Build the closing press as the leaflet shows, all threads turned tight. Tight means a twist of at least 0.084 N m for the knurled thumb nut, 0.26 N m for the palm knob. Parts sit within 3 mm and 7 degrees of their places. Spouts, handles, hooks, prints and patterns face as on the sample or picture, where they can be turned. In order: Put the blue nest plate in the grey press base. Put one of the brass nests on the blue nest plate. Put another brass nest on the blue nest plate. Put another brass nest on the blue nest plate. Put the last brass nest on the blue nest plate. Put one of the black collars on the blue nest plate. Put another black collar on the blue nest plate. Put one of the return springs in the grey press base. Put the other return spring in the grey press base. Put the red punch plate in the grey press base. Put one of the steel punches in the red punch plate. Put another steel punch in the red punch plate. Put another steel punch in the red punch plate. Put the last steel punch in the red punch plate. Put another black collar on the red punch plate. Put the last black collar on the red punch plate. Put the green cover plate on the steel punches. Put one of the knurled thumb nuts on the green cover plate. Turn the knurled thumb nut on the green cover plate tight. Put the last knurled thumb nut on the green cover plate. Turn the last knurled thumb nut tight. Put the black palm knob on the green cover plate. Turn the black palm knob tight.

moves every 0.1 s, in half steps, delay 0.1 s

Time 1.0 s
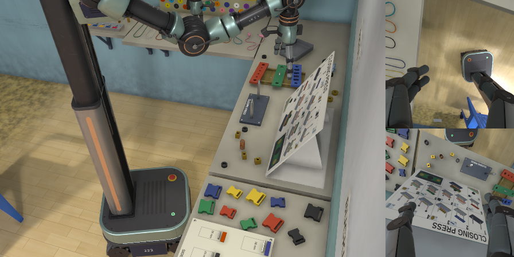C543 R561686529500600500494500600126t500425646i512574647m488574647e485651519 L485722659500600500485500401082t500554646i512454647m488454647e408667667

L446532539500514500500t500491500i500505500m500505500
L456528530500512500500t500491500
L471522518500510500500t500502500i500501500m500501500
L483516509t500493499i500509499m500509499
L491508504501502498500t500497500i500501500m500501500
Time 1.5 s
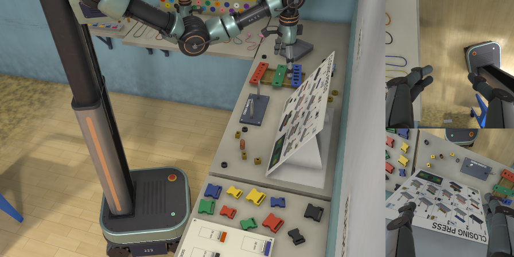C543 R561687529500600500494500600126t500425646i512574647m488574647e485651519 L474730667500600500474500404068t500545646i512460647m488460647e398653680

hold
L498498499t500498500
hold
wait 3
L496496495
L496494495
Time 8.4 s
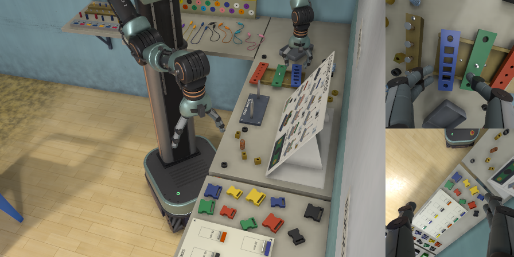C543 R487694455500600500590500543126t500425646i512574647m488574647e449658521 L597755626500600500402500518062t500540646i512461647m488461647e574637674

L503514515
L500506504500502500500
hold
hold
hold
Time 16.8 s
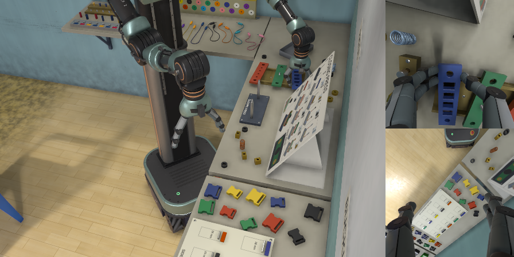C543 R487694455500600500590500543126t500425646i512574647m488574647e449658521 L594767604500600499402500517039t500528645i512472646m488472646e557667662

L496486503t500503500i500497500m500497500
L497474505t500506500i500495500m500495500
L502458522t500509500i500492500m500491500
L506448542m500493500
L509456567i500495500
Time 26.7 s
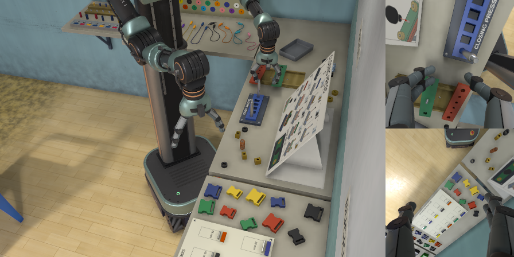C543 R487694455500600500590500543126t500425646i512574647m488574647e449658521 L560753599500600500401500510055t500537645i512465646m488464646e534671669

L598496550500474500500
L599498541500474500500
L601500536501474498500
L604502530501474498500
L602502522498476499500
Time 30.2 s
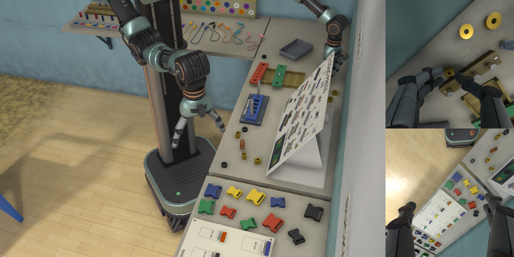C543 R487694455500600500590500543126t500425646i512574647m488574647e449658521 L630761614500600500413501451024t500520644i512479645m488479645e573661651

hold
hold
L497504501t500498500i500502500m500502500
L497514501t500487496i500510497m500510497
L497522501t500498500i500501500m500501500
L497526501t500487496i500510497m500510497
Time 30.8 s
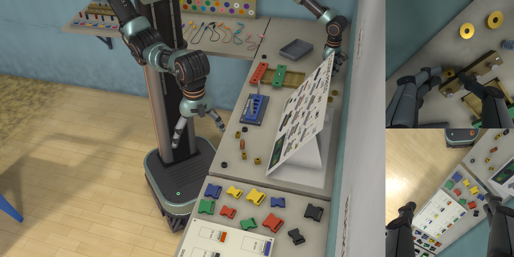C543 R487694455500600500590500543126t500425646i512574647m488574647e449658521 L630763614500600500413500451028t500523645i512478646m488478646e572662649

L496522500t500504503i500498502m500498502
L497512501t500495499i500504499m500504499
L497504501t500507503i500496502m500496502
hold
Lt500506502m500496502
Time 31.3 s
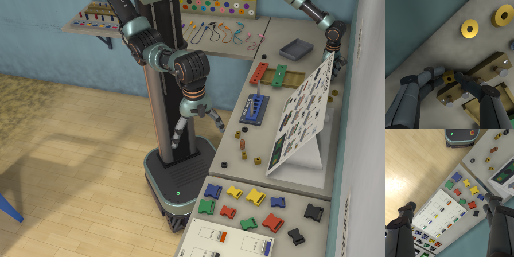C543 R487694455500600500590500543126t500425646i512574647m488574647e449658521 L630768614500600500413500451018t500517644i512482645m488482645e571665645

Lt500502501m500498501
Lt500501500
Lm500501500
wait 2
L499496502
hold
L497496501
hold
Lt500493500i500488500m500506500
hold
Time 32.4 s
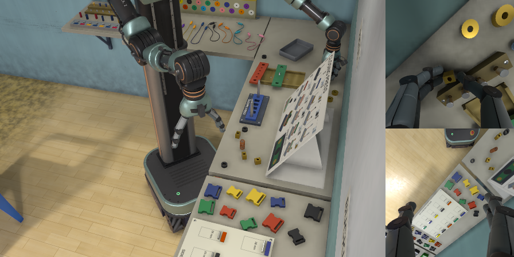C543 R487694455500600500590500543126t500425646i512574647m488574647e449658521 L630768614500600500413501451026t500522646i512479647m488480647e571665645

hold
hold
Lt500496499m500505499
Lt500494499m500508498
Lt500493498m500510497
Lt500492497m500511495
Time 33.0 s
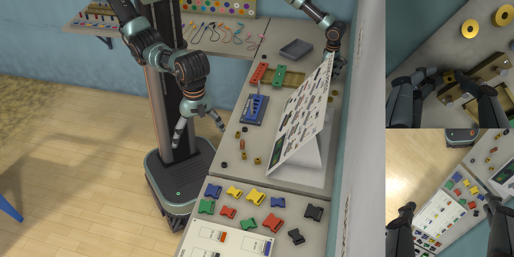C543 R487694455500600500590500543126t500425646i512574647m488574647e449658521 L630768614500600500413501451024t500517646i512468647m488483648e571665645

Lt500492496m500513494
Lm500514493
hold
hold
hold
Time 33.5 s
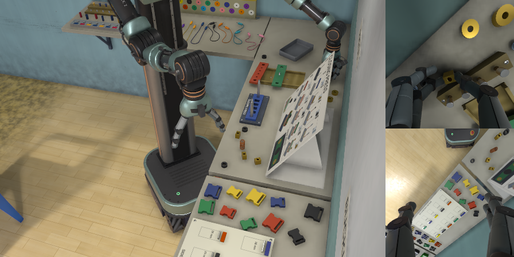C543 R487694455500600500590500543126t500425646i512574647m488574647e449658521 L630768614500600500413501451023t500517645i512468647m488484646e571665645

L497484501500502500500
L496470500500504500500
L490446494500512500500
L477426487500522500500
L459416475500528500500
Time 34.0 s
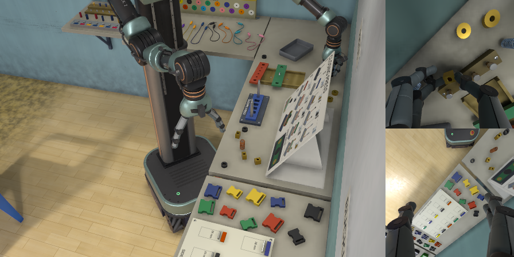C543 R487694455500600500590500543126t500425646i512574647m488574647e449658521 L629761613500600500410501456023t500517645i512468647m488485646e572662650

L442420464500532500500
L427426455499534502500
L418436450499532502500
L413446447499532502500
L410454448499534502500
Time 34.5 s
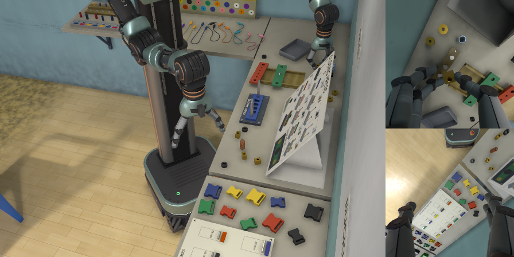C543 R487694455500600500590500543126t500425646i512574647m488574647e449658521 L612742602501600500401501483023t500517645i512468647m488485646e577646663

L411462451500534500500
L405470452500532500500
L404476451499532502500
L398482453499532502500
L399490455500532500500
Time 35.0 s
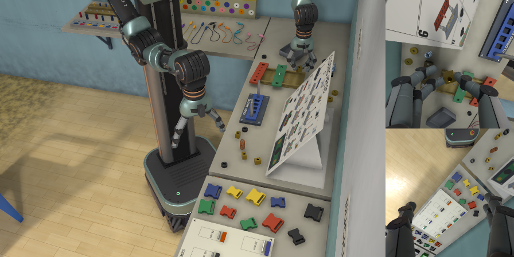C543 R487694455500600500590500543126t500425646i512574647m488574647e449658521 L588735589500600500401500514023t500517645i512468647m488485646e573652664

L399498460500532500500
L394508464500534500500
L396518470500534500500
L397536480502532501500
L405550486502532501500
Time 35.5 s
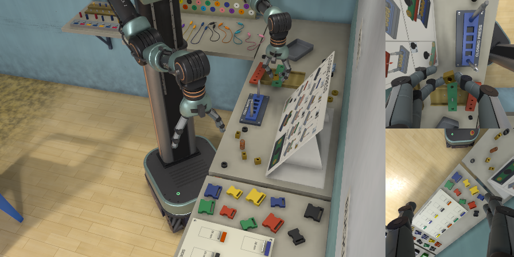C543 R487694455500600500590500543126t500425646i512574647m488574647e449658521 L562737580501600500409501542023t500517645i512468647m488485646e543676658

L420564497500532500500
L439572503500530500500
L461568508500524500500
L480556507499518502500
L493538505497512501500
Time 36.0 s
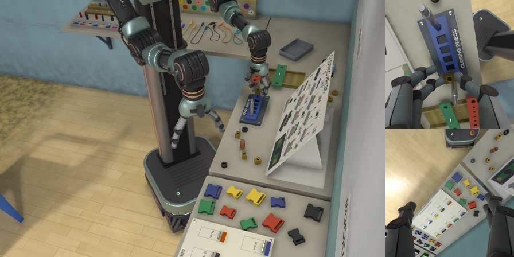C543 R487694455500600500590500543126t500425646i512574647m488574647e449658521 L546754579500600500422500563023t500517645i512468647m488485646e514683651

L499524502498508499500
L499510502
hold
hold
hold
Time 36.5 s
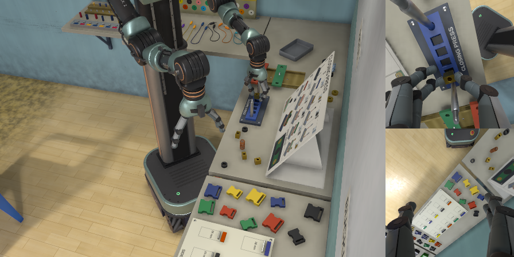C543 R487694455500600500590500543126t500425646i512574647m488574647e449658521 L546759580501600500426501567023t500517645i512468647m488485646e513683650

hold
hold
hold
hold
L500500500
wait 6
L500504504501502503500
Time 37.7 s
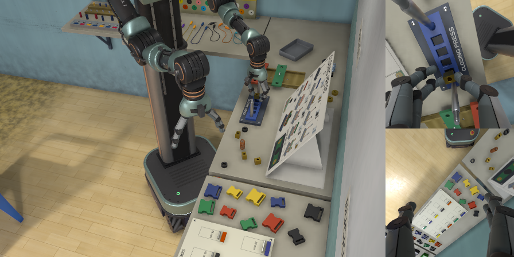C543 R487694455500600500590500543126t500425646i512574647m488574647e449658521 L546759579501600500426501567023t500517645i512468647m488485646e513683650

L499510506
L500512504501502503500
L499512502
L499514502
L497514501
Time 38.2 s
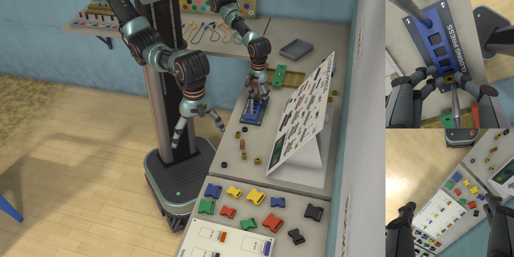C543 R487694455500600500590500543126t500425646i512574647m488574647e449658521 L546762580499600500427499568023t500517645i512468647m488485646e514683650

L499512502
L499510502
hold
Lt500499500i500499500m500501501
Lt500498500m500502501
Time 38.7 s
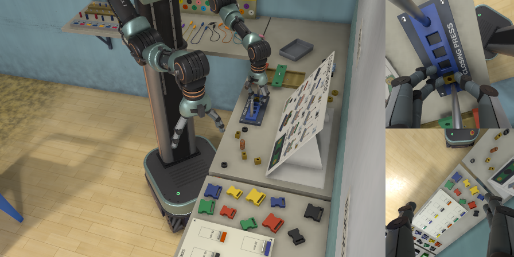C543 R487694455500600500590500543126t500425646i512574647m488574647e449658521 L546764580499600500427499568023t500517645i512468646m488484646e514683649

Li500498501m500503502
Lt500497500
Lt500499500i500500499m500501500
L499500502t500500499i500501499m500498499
Lt500502499i500499499m500497499
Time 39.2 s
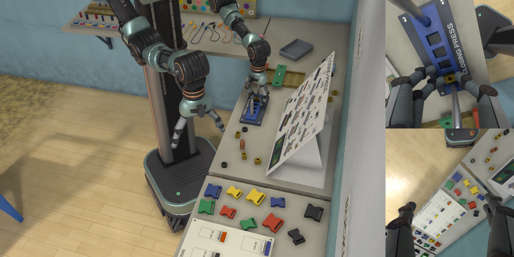C543 R487694455500600500590500543126t500425646i512574647m488574647e449658521 L546764580499600500427499568025t500518647i512467647m488484648e514683649

L499498502t500503499i500496500m500496499
L499488502t500504500i500495501m500495500
L497476501t500510500i500495501m500489500
L497464501500506500500i500499500m500491500
L494458503500512500500i500503500
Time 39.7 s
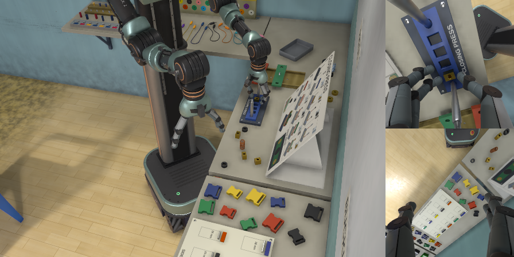C543 R487694455500600500590500543126t500425646i512574647m488574647e449658521 L546761580499600500427499568038t500525646i512462647m488476647e514683650

L485462506500522500500i500505500
L476474507500530500500i500506500
L467484507500534500500i500507500
L461492508500534500500i500506500
L461498508500534500500
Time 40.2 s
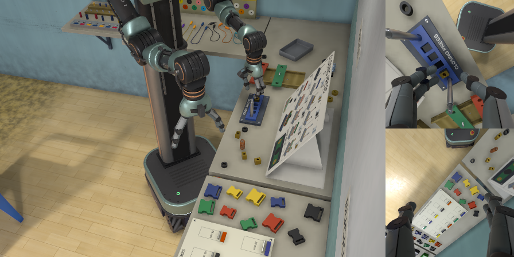C543 R487694455500600500590500543126t500425646i512574647m488574647e449658521 L541754581499600500445499583042t500529646i512469647m488472647e509682652

L464502507500534500500
L474504506498528499500
L484506505498518499500
L491504504500510500500
hold
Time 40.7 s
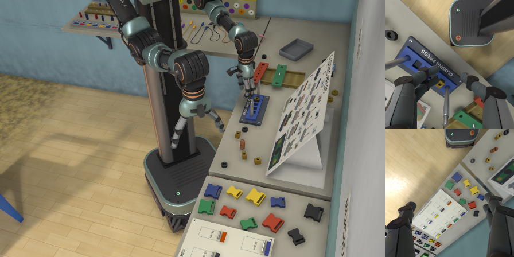C543 R487694455500600500590500543126t500425646i512574647m488574647e449658521 L534755582499600500466500594040t500530646i512472647m488472647e499679652

hold
B500500499
B500498491
B499494476
B498489459
B497486445
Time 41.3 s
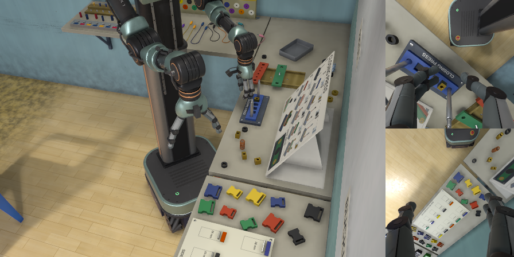C543 R482694454499600500591501541126t500425646i512574647m488574647e446658521 L532756580499600500469499595040t500530646i512472647m488472647e499679650

B497484436
B496482430
B496482431
B496484437
B497487446
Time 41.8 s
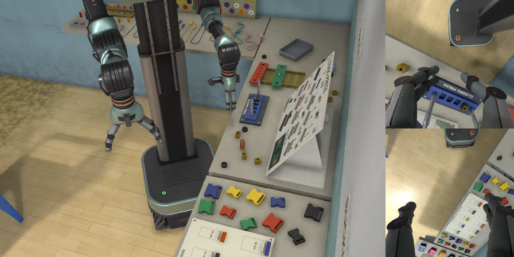C543 R436694451500600500598500519126t500425646i512574647m488574647e416658525 L514755562499600501492499600040t500530646i512472647m488472647e497679638

B498490459
B499495477
hold
hold
hold
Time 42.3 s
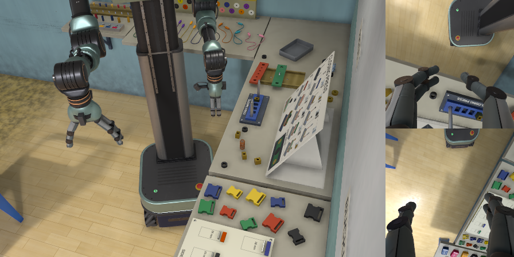C543 R411694454500600500600500507126t500425646i512574647m488574647e401658530 L502755555500600501504499600040t500530646i512472647m488472647e496680632

hold
hold
hold
L504500493500506500500
L513500484500514500500
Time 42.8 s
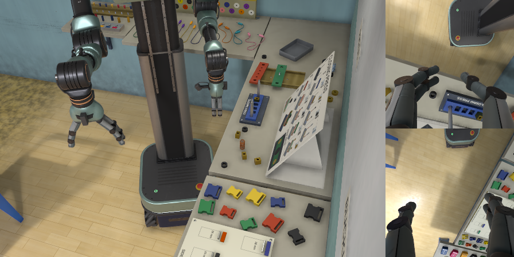C543 R412694454500600500600500507126t500425646i512574647m488574647e402658530 L503755555499600501504499600040t500530646i512472647m488472647e496680632

L523502474500524500500
L528504470500530500500
L531504465498534499500
L528504465498534499500
L528504465500534500500
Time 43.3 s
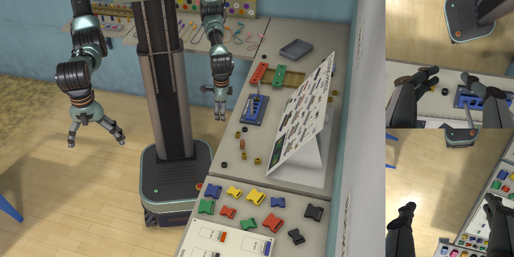C543 R412694454500600500600500507126t500425646i512574647m488574647e402658530 L509756548500600501525499597040t500530646i512472647m488472647e504683626

L530504466500534500500
L530506466498534499500
L528508465498534499500
L527510467500532500500
L523512471500530500500
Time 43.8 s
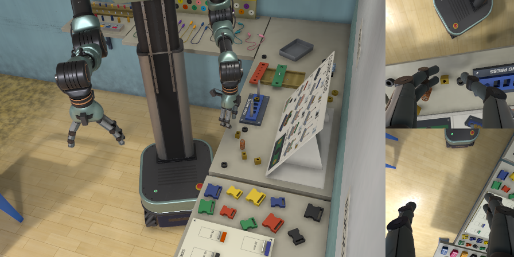C543 R412694454500600500600500507126t500425646i512574647m488574647e402658530 L517758539500600500554500584040t500530646i512472647m488472647e512685617

L518512480498522499500
L508510490498514499500
L503506499
L499502502500502500500
hold
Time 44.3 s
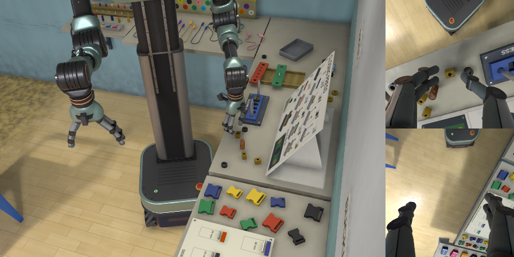C543 R412694454500600500600500507126t500425646i512574647m488574647e402658530 L521762534500600500568500574040t500530646i512472647m488472647e515686612

hold
hold
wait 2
L502504501
L504512500500502500500
L503522499
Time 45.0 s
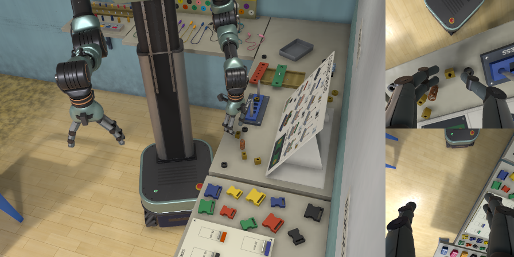C543 R412694454500600500600500507126t500425646i512574647m488574647e402658530 L521762534500600500568500573040t500530646i512472647m488472647e515686611

L502528501500502500500
L500522500
L499512502
L499504502
hold
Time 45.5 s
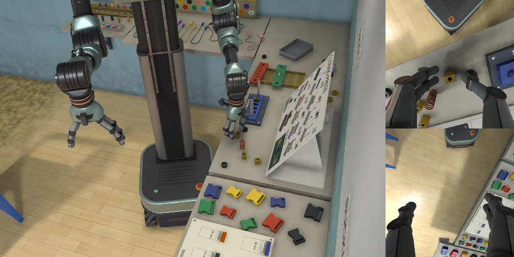C543 R412694454500600500600500507126t500425646i512574647m488574647e402658530 L521768533500600500569500573040t500530646i512472647m488472647e515686610

hold
Lt500490500i500495500m500509500
Lt500486500m500514500
hold
Lm500508500
hold
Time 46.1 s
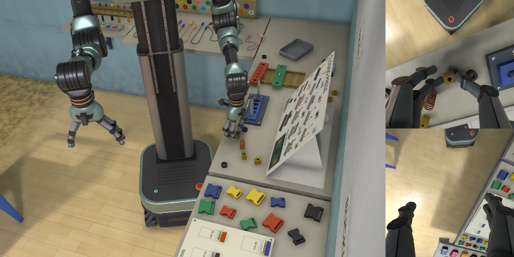C543 R412694454500600500600500507126t500425646i512574647m488574647e402658530 L521768533500600500569500573025t500518646i512468647m488483647e515686610

Lt500496499m500505499
Lt500495498m500507498
Lt500493497m500509497
Lt500493497m500511496
Lt500492497m500513496
Lm500514495
